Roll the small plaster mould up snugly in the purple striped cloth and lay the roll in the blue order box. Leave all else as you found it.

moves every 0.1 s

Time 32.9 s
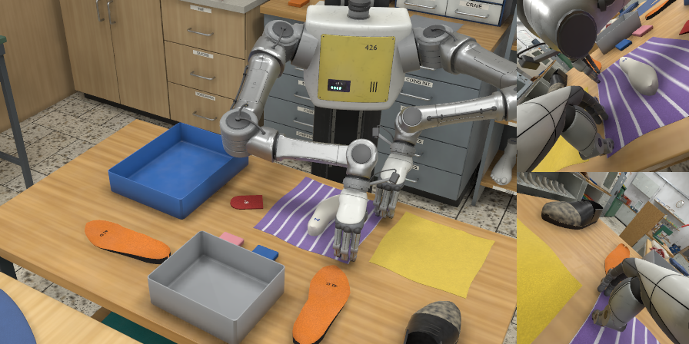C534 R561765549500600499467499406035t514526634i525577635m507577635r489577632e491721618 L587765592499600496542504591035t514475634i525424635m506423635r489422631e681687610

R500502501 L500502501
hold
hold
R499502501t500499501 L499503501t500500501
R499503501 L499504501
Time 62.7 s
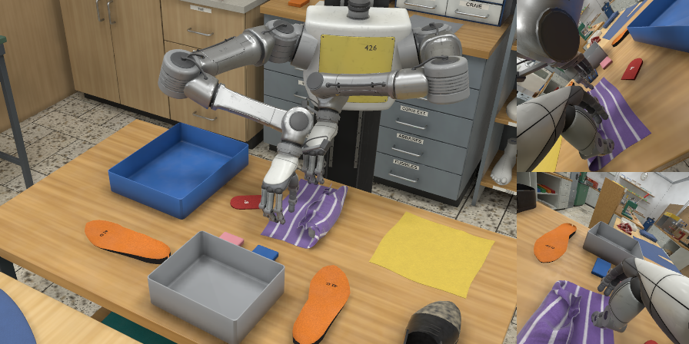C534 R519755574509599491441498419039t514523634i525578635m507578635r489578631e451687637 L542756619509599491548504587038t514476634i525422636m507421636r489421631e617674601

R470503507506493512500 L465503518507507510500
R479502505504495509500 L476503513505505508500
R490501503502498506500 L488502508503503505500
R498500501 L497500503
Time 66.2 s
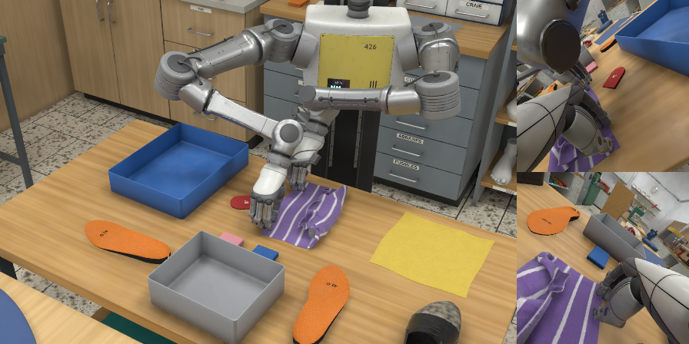C534 R511765577498600496449495414017t516532634i525566636m507566635r489566631e448690640 L531765621499600498551502586020t514474635i525438636m507437635r489434631e614685600

R502503504t500503501i500495500m500495500r500495500 L500504496t502491499i500506500m500505500r500505500e503507499
R502504504t500503500i500494500m500495500r500495500 L500504497t501492499i500507499m500506499r500505500e503508499
R502504504499500501500t501504500i500494500m500495500r500495500 L500504497t501493500i500506499m500506500r500505500e501504500
R502503503t500503501i500494500m500495500r500495500 L499503496499500501500t501494500i500505499m500505500r500505500
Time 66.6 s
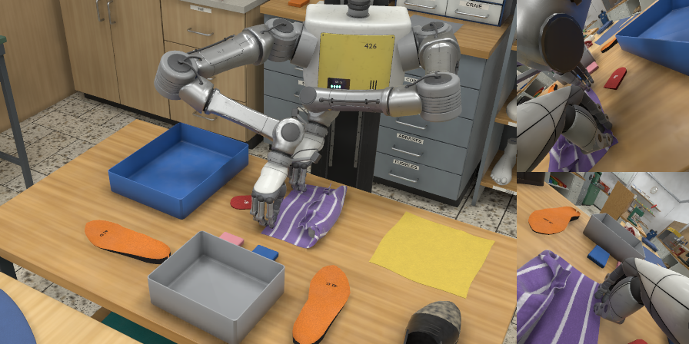C534 R512765578497600495449494414005t517538634i525559636m507559635r489559632e448690640 L531765620499600498551503586006t515468635i525446635m507444635r489440631e614686600

R502503504i500494500m500495500r500495500 L499504497t501492499m500505500r500505500
R502503503t500503501i500493499m500494500r500494500 L499504496t502491500r500505500
Rt501504500 Lt501491499r500505500
Rt501504500m500496499 Lt502491499
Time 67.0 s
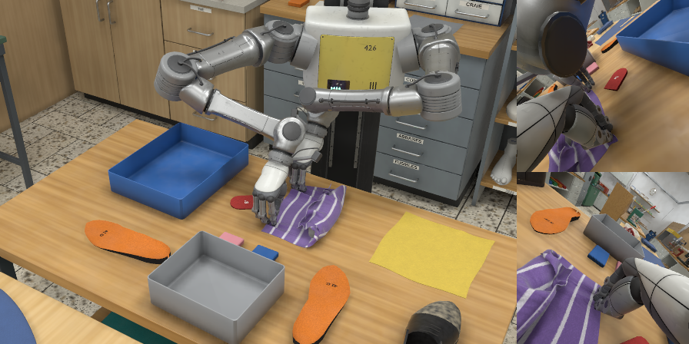C534 R512765579497600495449494414000t517543635i526553635m507553636r489553632e448690640 L530765619498600498551503586000t516463636i525449635m507449635r489447632e615686600

Rt501505500 Lt502490499
R501503501t501506500 L501503499t501492498i499502499m499502499
R505500499501500500500i499499499 L505500497500500501500t502484495i498506498m499504498
R509496497502499500500t501511496i498493498m499495498e506494493 L509496495500501502500t503477491i497510496m499507497
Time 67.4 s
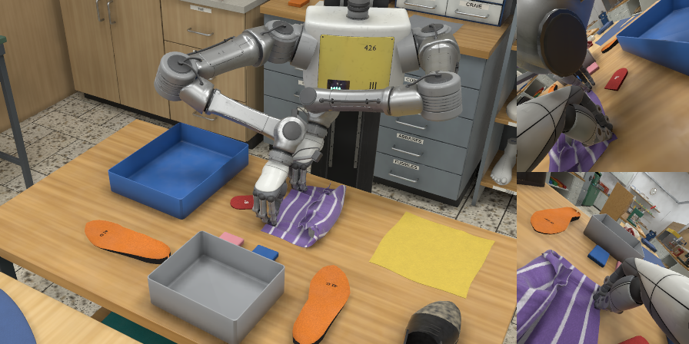C534 R513765579497600495449495414000t517545636i526555636m507553636r489552632e449690639 L531765619498600498551503586000t517459635i525449635m506448636r489448632e616685600

R510491497502498501500t502519493i496488496m499493497e509490492 L510491496500501503500t503475490i496512495m500507496
R509486499501497502500t503523490i496485494m499492496 L509487498501501503500t502479491
R507486501501497503500t502522490i496485494 L508487500501501503500t502480491
R506488500501497503500t503523490 L506489499501501503500t502480491
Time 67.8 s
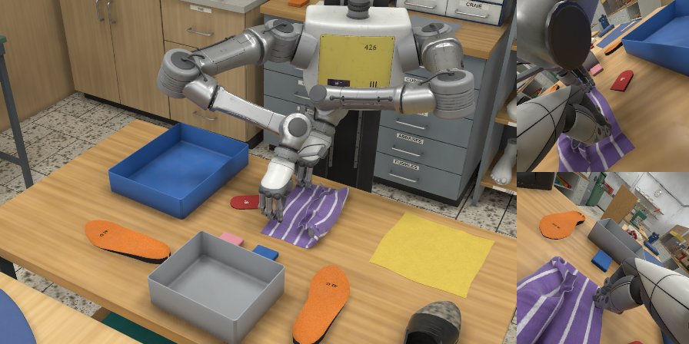C534 R516760578495600498453496412000t518547635i527552635m506551635r489552632e451686637 L534761617494600499552504585000t518455634i523446635m507452634r489448632e623683599

R504493499t503523490 L504493499t502479491i498515494
Rt500499500i497503500m500504500r500503500 Lt502479492
R501499501 Lt501490497i502505498m499496500r500496500
Rr500503500 Lt501491497i504504498
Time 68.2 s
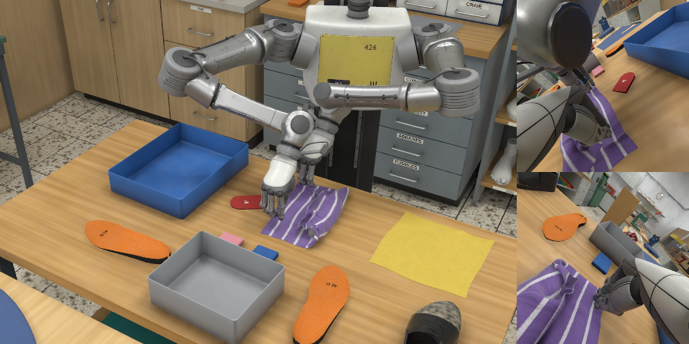C534 R517759578494600498454496411000t517544635i525554635m506553635r489554631e452685636 L535759617493600500553504585000t517456634i521446636m507451634r489447631e625682599

Ri500501500 Lt501491497
Rt501503499 Lt502490496i499507497m500499500
Lt500499499i500502499m500498501
hold
Lt500500499m500498501
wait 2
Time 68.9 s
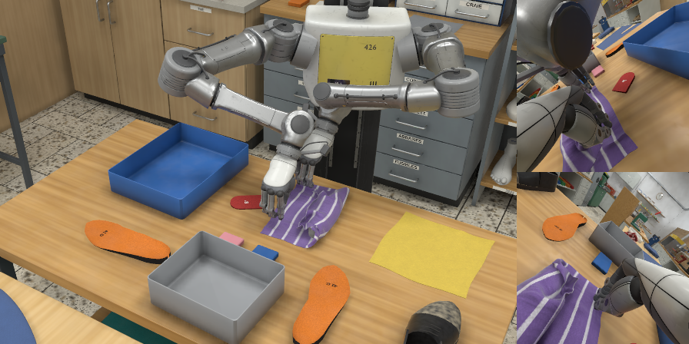C534 R517759578494600498454496411000t517543635i525553635m506554635r489555632e452685636 L535759617493600500553504585000t518455633i525444635m506447634r489444632e625682599

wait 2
Ri501502500
hold
Rt500502499
Ri500503500
hold
Rt501503499i500502500
Rt501504499
Rm500499500
Ri501502500 Lt500498500
Ri501502500
Rt501503499
Rt500502499i501503500m500501500
hold
Rt501503499m500500499
Rt501504499i500502500
Ri500502500
Rt501505498i500502500
hold
Ri501502500m500499500
Ri501502500
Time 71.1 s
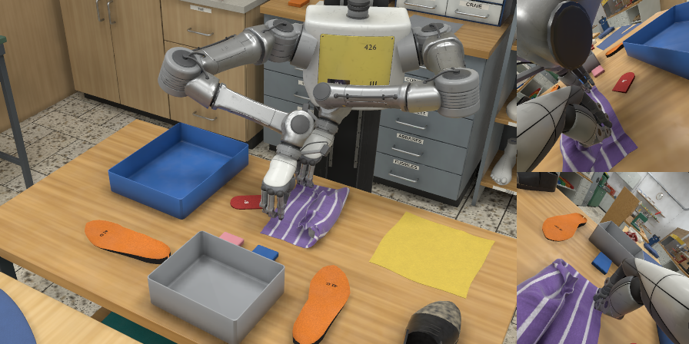C534 R517759578494600498454496411000t517543634i525553635m506554635r489555632e452685636 L535759617493600500553504585000t518455634i525444635m506447634r489444632e625682599

R499499500500501499500t500499500i501506501m500504501r500505500 L500500502t500502500i500498500m501495501r500496500
R497500499500502499500t498488500i503517502m500513501r500514501 L498500504499500499500t498512501i501488501m501485502r500488500
R495500499499502499500t497479500i501524501m500516500r500519501 L497500505499499499500t497519501i500482501m500482501r500483500
R495500499499502499500i501520500m500517500r500512499 L497500505499499499500t497516500i500482500m500488499r500489499
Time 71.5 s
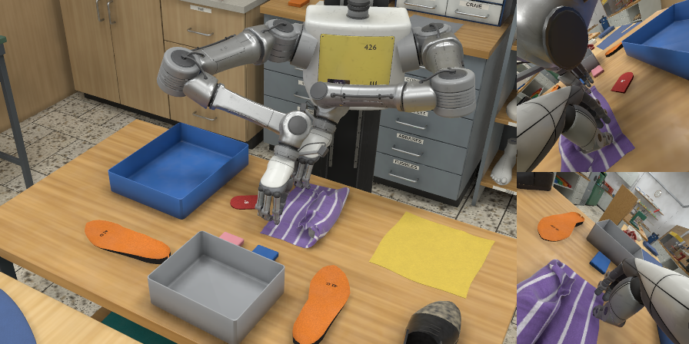C534 R515759577495600498452496412026t515528634i527572637m506568635r489572632e451685637 L534759618494600499552504585023t515469634i526430636m507430636r489430631e622682599

R496500499499502499500i499512499m500512500r500509499 L497500505i499491499m500491499r500491500
R496500499500502499500t500497500i499504499 L498500505499499498500m500495500
R496500499500503499500i499500499 L498500505
R496500500499503499500t500501500 L498500506
